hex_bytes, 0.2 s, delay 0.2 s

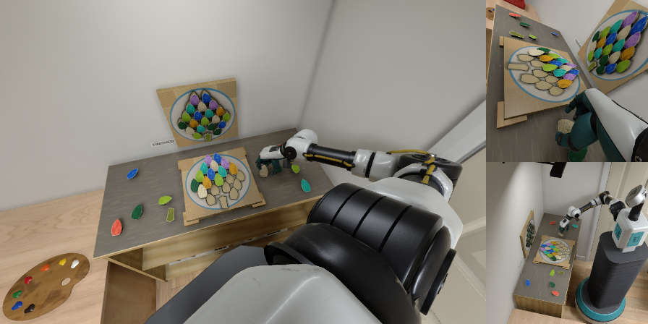R 96 667 476, -4 100 -7, -88 0 47, 27, tips 15 18 124, 15 75 125, 7 44 74, -10 40 66, -22 39 59. Base. Head -40 52. Camera 746, 0 79 61, 100 0 0

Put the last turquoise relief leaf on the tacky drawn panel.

7F66A28038658314FCB8E800800800800800800800800800800800800800800800800800800800800
